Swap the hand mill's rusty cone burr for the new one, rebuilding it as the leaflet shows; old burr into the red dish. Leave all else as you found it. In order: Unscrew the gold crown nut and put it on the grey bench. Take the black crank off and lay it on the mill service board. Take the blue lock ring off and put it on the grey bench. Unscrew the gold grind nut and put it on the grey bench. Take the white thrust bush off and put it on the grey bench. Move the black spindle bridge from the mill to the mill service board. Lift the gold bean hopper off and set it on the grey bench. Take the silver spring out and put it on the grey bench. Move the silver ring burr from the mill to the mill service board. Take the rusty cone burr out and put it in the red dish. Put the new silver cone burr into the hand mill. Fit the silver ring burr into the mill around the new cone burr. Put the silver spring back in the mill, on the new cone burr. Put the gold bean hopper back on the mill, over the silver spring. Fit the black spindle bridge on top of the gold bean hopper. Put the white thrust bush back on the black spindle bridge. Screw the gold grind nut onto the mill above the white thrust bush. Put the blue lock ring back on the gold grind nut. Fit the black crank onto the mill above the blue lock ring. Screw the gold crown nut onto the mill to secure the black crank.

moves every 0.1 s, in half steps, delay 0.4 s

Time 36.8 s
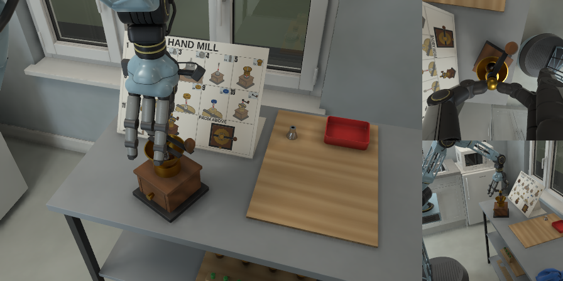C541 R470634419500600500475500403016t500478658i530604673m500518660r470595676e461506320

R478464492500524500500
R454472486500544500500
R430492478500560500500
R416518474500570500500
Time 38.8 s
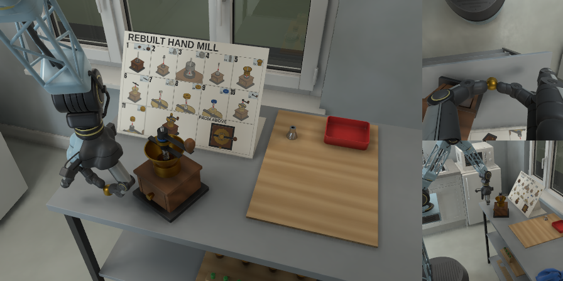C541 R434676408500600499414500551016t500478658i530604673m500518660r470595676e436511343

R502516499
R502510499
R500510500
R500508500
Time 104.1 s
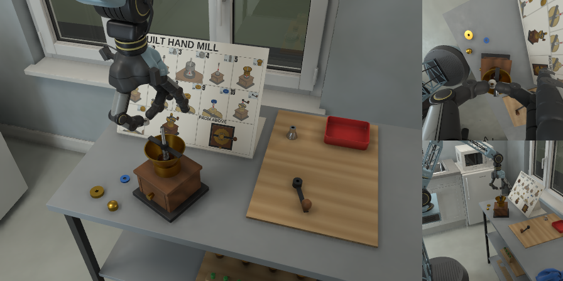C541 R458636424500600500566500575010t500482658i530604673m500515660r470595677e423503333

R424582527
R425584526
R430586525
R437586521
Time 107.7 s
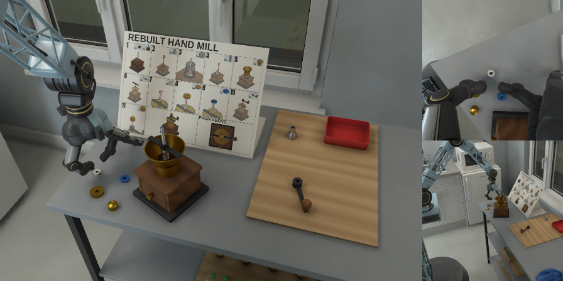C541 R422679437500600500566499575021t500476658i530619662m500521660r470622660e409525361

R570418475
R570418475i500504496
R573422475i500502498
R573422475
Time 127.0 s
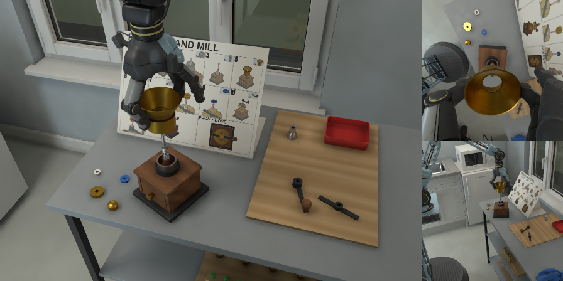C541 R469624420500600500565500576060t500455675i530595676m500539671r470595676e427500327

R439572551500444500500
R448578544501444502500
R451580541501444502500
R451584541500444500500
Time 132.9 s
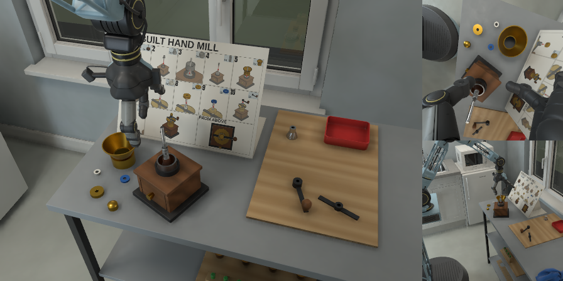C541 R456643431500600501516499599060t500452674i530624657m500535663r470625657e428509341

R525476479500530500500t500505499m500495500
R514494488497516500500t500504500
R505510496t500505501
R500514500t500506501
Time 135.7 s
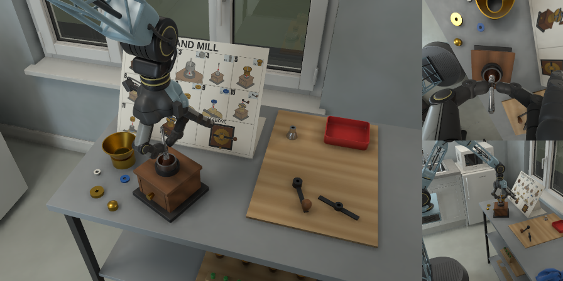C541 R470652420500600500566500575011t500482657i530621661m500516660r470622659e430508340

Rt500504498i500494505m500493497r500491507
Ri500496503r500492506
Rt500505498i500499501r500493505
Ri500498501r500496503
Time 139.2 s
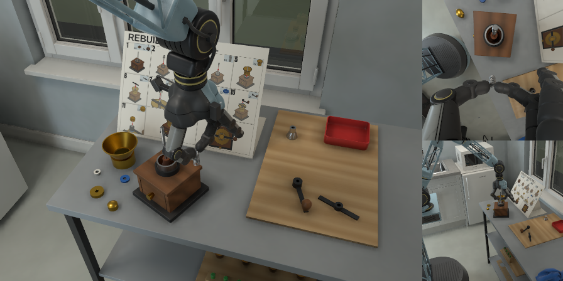C541 R489644402500600500566500575007t500483658i530600674m500513660r470608670e435503330

R509584492
R506566495
R503550497
R500536500
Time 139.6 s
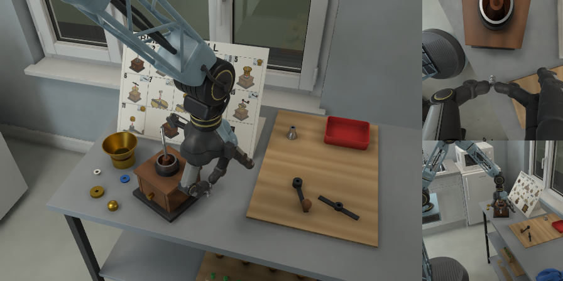C541 R495664397500600500566501575007t500483658i530600675m500513660r470608670e443510338

R500528500
R500520500
R500514500
R499510498
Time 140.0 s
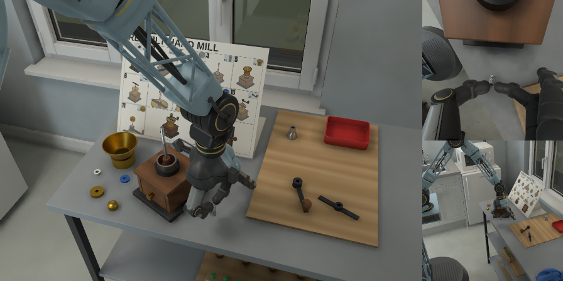C541 R496678396500600500566500575007t500483658i530600675m500513660r470608670e449517345

R499508498
hold
R500504500
hold
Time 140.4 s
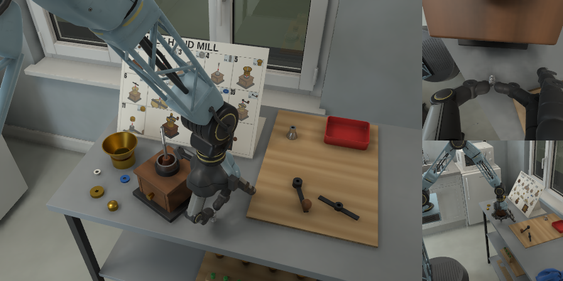C541 R496683396500600500566500575007t500483658i530600675m500513660r470608670e450519347

hold
R500502500t500502499m500497499
Rt500500501m500499500
R500500500t500499500m500501500
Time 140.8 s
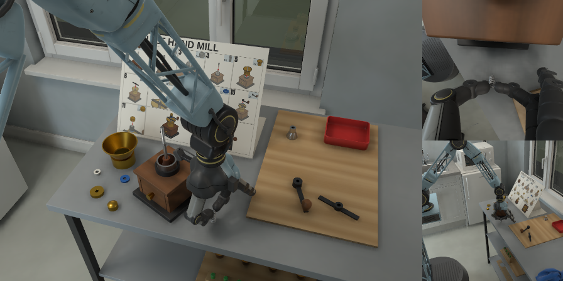C541 R496683396500600500566500575007t500483658i530600675m500514660r470608670e451519347

hold
Rt500498500m500502500
Rt500498500m500502500
Rt500495500i500502499m500505500r500501499
Rt500499500i500513492m500501500r500508494
R500490500t500497500i500518488m500504500r500507495
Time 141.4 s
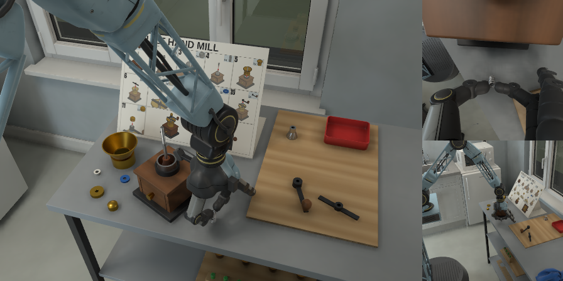C541 R496684396500600500566500575010t500482658i530600675m500515660r470608670e451519347

R500478500t500495500i500517488m500506500r500514489
R499462498t500491500m500510500
R497450500t500489500i500508493m500511500r500509493
R495434504t500488501m500512500r500509492
R491416508i500504496r500505496
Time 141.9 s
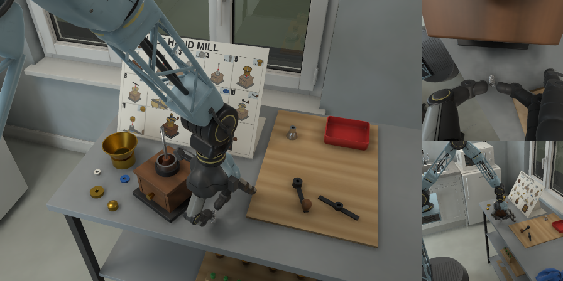C541 R496682396500600500566500575016t500479658i530613666m500518660r470612667e451519347

R485406513r500503497
R479404518
R472406526t500499499r500501499
R466410531
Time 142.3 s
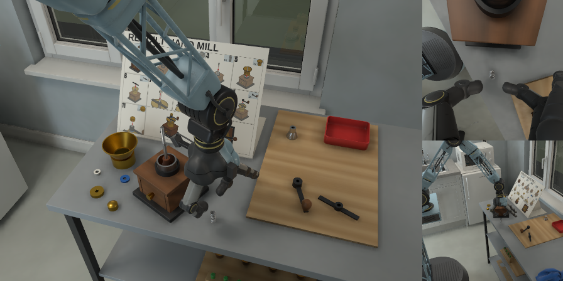C541 R496671397500600500566500575041t500467658i530623658m500531660r470623659e447514342

R455416537
R451422544
R444432549
R440438553
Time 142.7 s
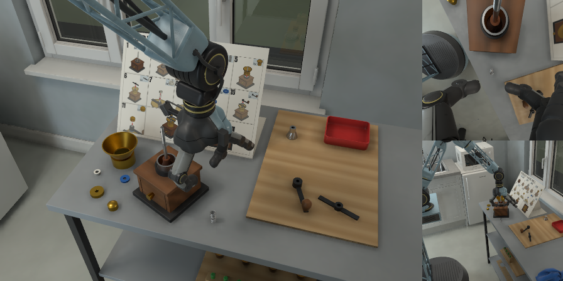C541 R491652401500600501566499575047t500464658i530624657m500534660r470624657e439506334

R440450550
R446462548
R458474537
R468486527
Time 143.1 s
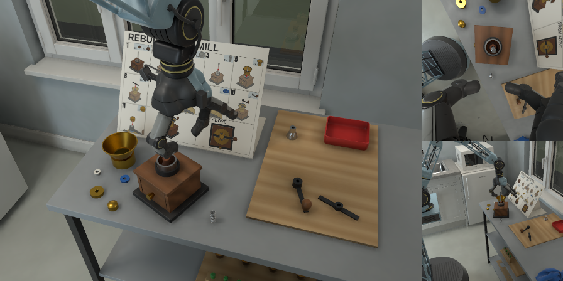C541 R481637410500600500566500575047t500464657i530624657m500534660r470625657e432502329

R483498514
R494510505
R500514500
R500510500
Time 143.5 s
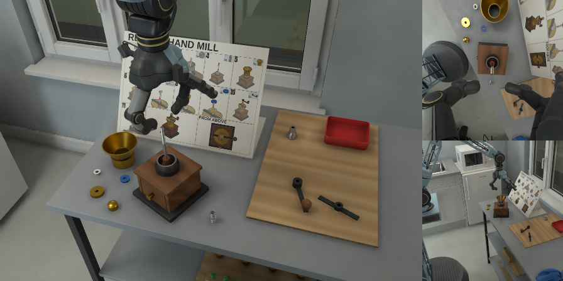C541 R471630418500600500566500575047t500464657i530624657m500534660r470625657e427501329

R500506500
hold
hold
hold
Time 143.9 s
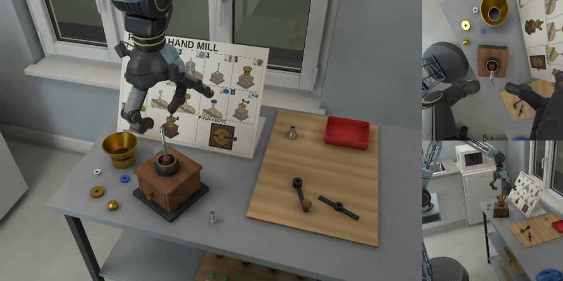C541 R470631420500600500566500575047t500464657i530624657m500534660r470625657e426502330

R500510500
R500524500
R500544500
R502558499
R502576499
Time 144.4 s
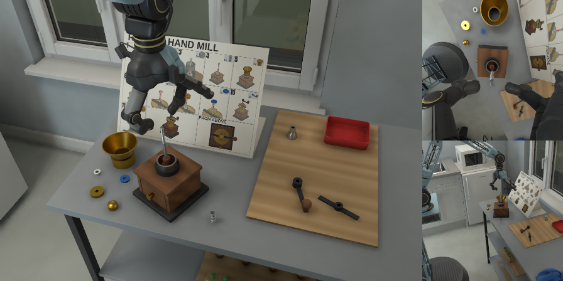C541 R470632420500600500566500575047t500464657i530624657m500534660r470625657e427502331

R500590497
R499588498
R500574500
R500552500
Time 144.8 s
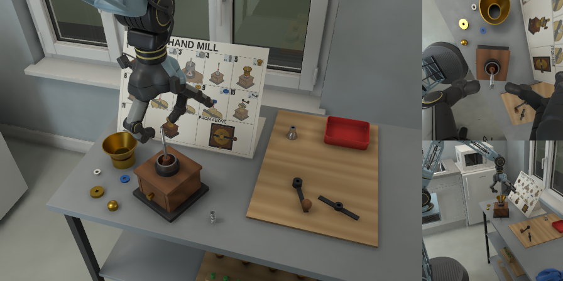C541 R470640420500600500566500575047t500464657i530624657m500534660r470625657e428504334

R500536500t500501500m500498500e498514520
R499520498t500504500m500495500
R500510500
R502504499
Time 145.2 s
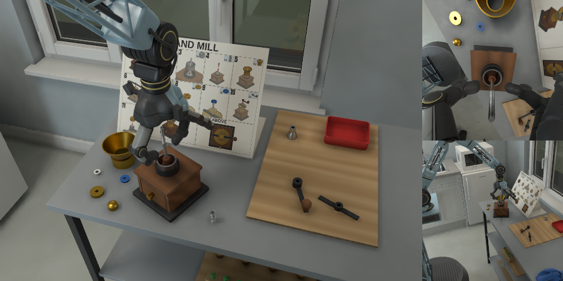C541 R470656419500600499566500575047t500464657i530624657m500534660r470624657e430510343

Rt500503500i500500501r500499501
Rt500505499i500496504m500496498r500495504
Rt500501500i500500501m500499500r500500499
Rt500503499i500497503m500494498r500498502
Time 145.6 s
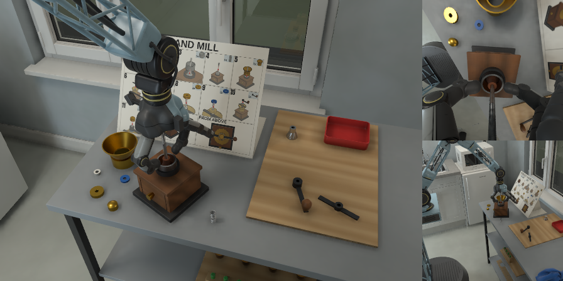C541 R469662419500600500566500575041t500466658i530624657m500531660r470624657e430512346

Rt500506498i500495504m500490496r500494505
Ri500491507m500488496
Rt500507498i500491507r500492506
Rt500507497i500492506r500492506
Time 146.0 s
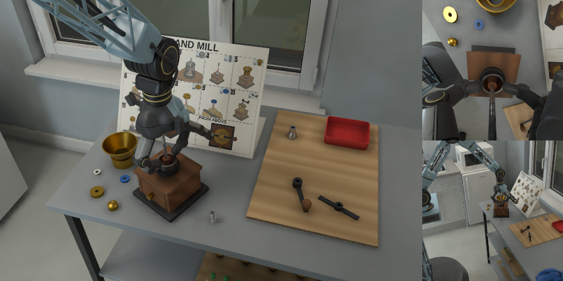C541 R470662419500600500566500575040t500468658i530623659m500530660r470621660e430512346

Ri500492505r500492505
Ri500492505r500492505
Ri500493505r500492505
Ri500492505r500492505
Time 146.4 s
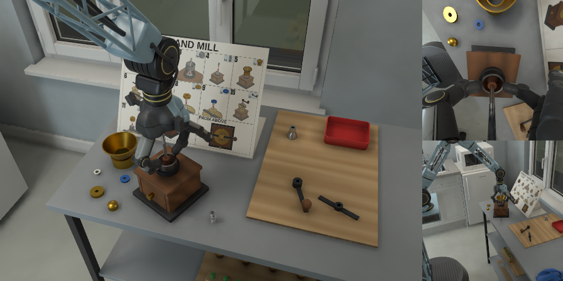C541 R470662419500600500566500575039t500468658i530615665m500530660r470616664e430512346

Ri500495503r500492505
Ri500501499r500494503
R500498500i500501499
Ri500499500
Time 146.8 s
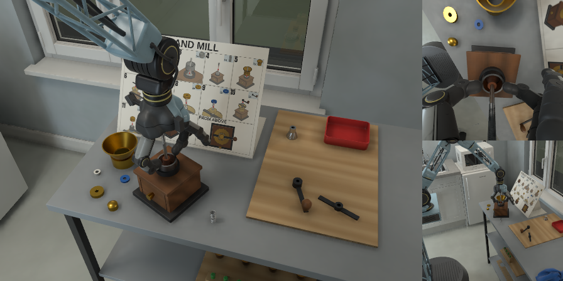C541 R470662419500600500566500575039t500468658i530607671m500530660r470606670e430512346

R500496500m500488495r500497501
R500494500i500496502
R500488500
R500482500i500496502
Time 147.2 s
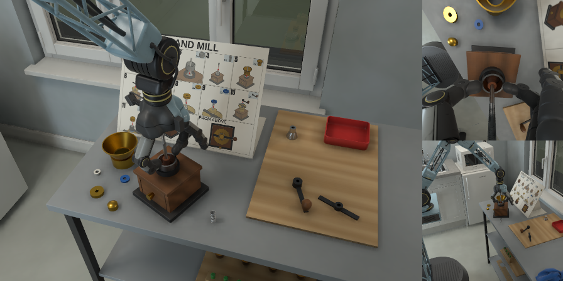C541 R470662419500600500566500575039t500468658i530603673m500530660r470598675e430512346

R500468500
R500450500
R500438500
R499434498
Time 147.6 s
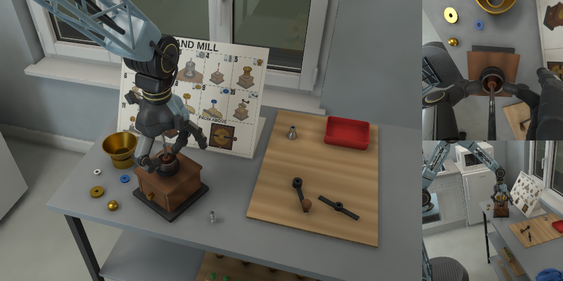C541 R470660419500600500566500575039t500468658i530599675m500530660r470595676e430512345

R500434500
R500434500
R500434500
R500436500
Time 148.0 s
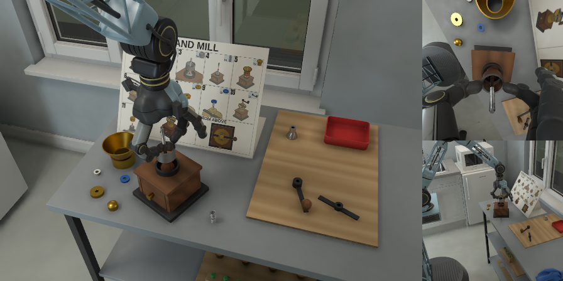C541 R470651419500600500566500575039t500468658i530597676m500530660r470595676e429508341

R500436500
R500436500
R514444501
R540462501
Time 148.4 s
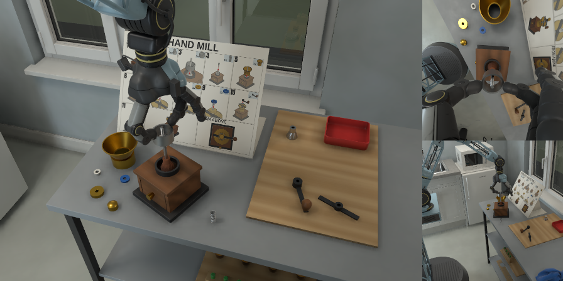C541 R470637419500600500566500575039t500468658i530597676m500530660r470595676e427504334

R568492503
R583526503
R588552505
R588564505
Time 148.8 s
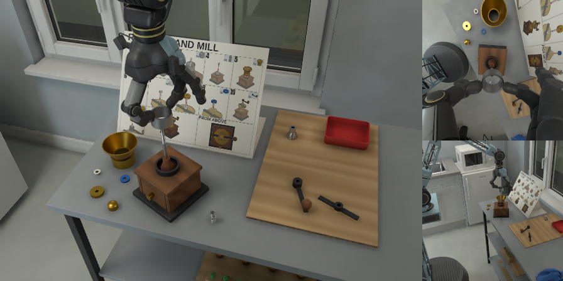C541 R471626419500600500566500575039t500468658i530597676m500530660r470595676e426501328

R586568504
R583570503
R582572505
R579572504
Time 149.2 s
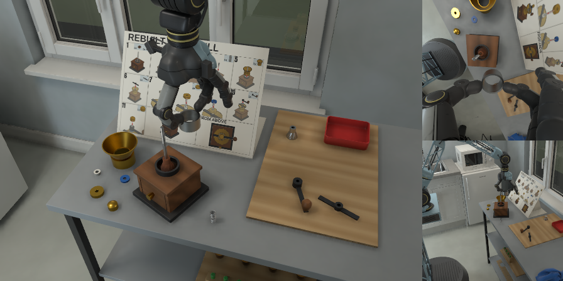C541 R487632420500600500566501575039t500468658i530597676m500530660r470595676e432504334

R579574504
R576576504
R576578504
R575578502
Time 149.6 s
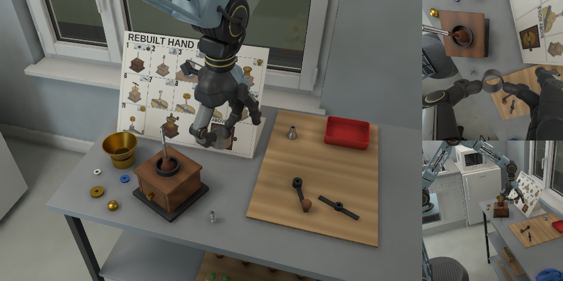C541 R504646421499600499566501575039t500468658i530597676m500530660r470595676e443513343

R571576504
R562570503
R549560503
R533548502
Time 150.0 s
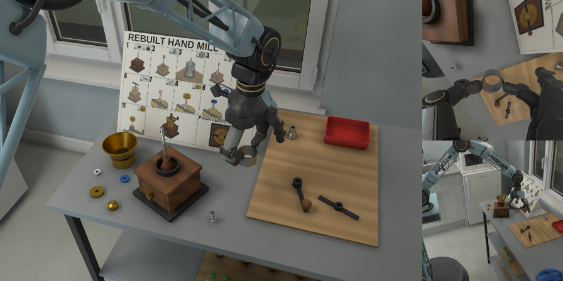C541 R519661422499600499566501575039t500468658i530597676m500530660r470595676e454524351

R517538502
R506530501
R502522499
R500514500
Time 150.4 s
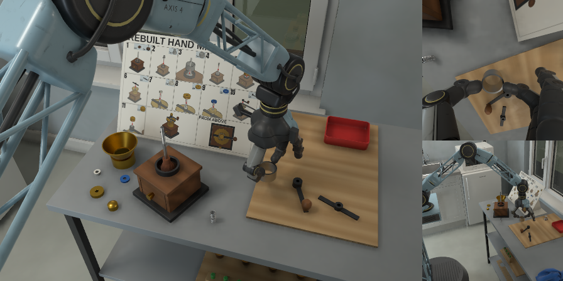C541 R531675422499600499566501575039t500468658i530597676m500530660r470595676e465536357

R500510500
R500510500
hold
hold
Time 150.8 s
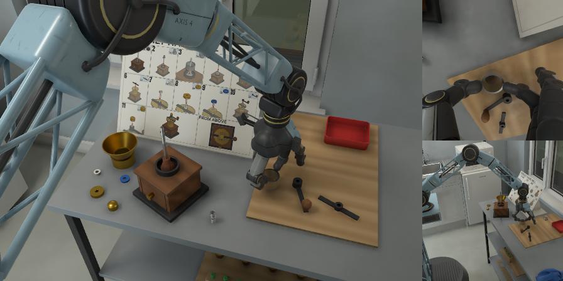C541 R533681422500600500566500575039t500468658i530597676m500530660r470595676e468540358

Rt500506498i500499500m500491497
Rt500502499m500497499
Rt500499500i500501500m500501500
Ri500501500
Rt500498500
Rm500502500
Rt500496500m500504500
R500498500t500495502m500505502
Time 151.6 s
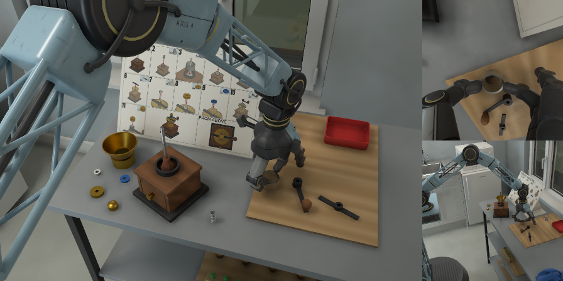C541 R533682423500600500566500575039t500467658i530596676m500530660r470595676e468541359

R500490500t500496502i500511494r500512494
R500476500t500500499i500528481m500498500r500529481
R489464499t500505499i500526482m500494499
R476454499t500508499m500490499r500518487
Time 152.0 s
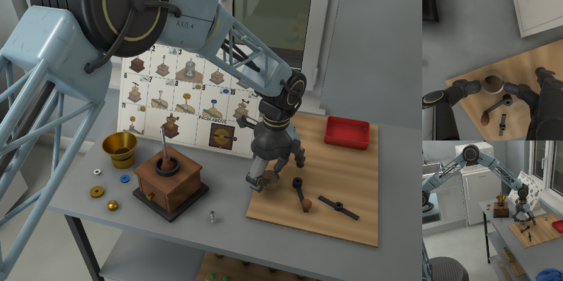C541 R533683422500600500566500575045t500465658i530597676m500533660r470595676e468541359

R455444499t500511500m500490499
R438434497t500507499m500494499
R425428495t500505500m500494500e437440477
R420428494t500503500m500496500
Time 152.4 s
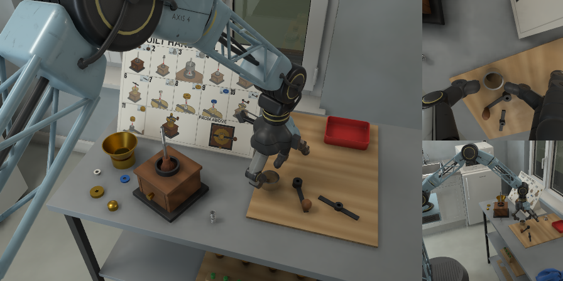C541 R531678422500600500566500575043t500465658i530622660m500531661r470621660e467539358

R418430495
R417430497t500503500
R415430495t500501500
R412430495t500501499i500499501m500496499r500499501
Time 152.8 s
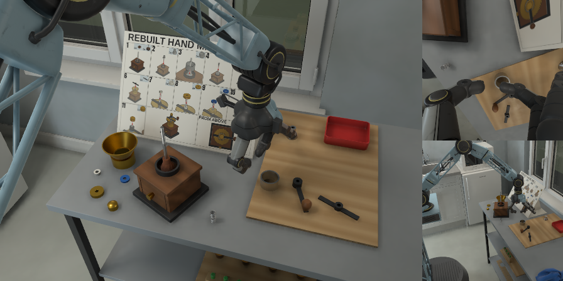C541 R519665422500600501566499575027t500473658i530625657m500523660r470625657e458528353

R414432497i500500499m500499500r500499500
R414434496r500499500
R412436495t500502500r500501499
R412436495i500503497m500501500
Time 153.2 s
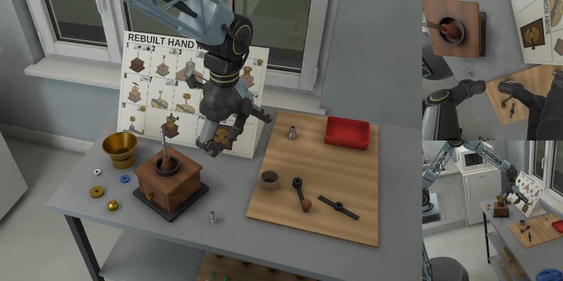C541 R502651421501600501566499575022t500475659i530625657m500520660r470625657e445516346

R418444495i500503497
R427454496i500503497
R445472496
R462486498i500503497
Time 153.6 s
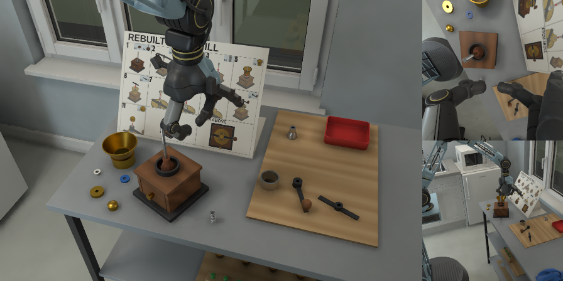C541 R485637420501600501566499575020t500476658i530620661m500519660r470625657e434507338

R479504500i500506494
R490514501
R499514498i500507494
R502510499
